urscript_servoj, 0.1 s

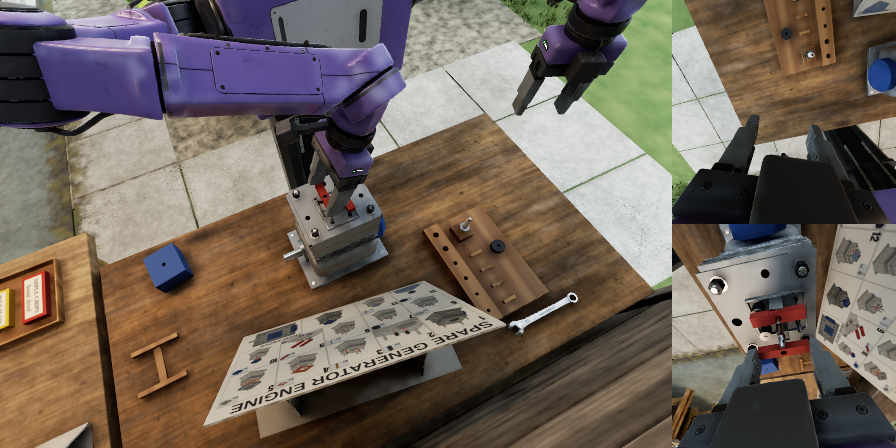R joints 125 30 67 124 -32 -111 31, 352 -120 1064, 0 -34 -94, 100 0 0, 61. L joints 139 70 60 125 -29 -117 65, 390 268 1127, 0 0 -100, -42 -91 0, 60. Torso joints 798. Base. Camera 643 -215 1539, -43 16 -89, 42 91 -4
servoj([2.1903, 0.5155, 1.1733, 2.1679, -0.5567, -1.9311, 0.5333]) # right
rq_move(89) # right
servoj([2.4285, 1.2271, 1.0403, 2.1798, -0.5066, -2.0363, 1.1380]) # left
rq_move(92) # left
set_torso([0.798])
set_base([0.000, 0.000, 0.0000])

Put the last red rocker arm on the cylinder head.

servoj([2.1739, 0.5115, 1.1658, 2.1717, -0.5857, -1.9138, 0.5346]) # right
rq_move(110) # right
servoj([2.4293, 1.2281, 1.0402, 2.1811, -0.5063, -2.0369, 1.1387]) # left
set_base([0.000, 0.000, -0.0001])
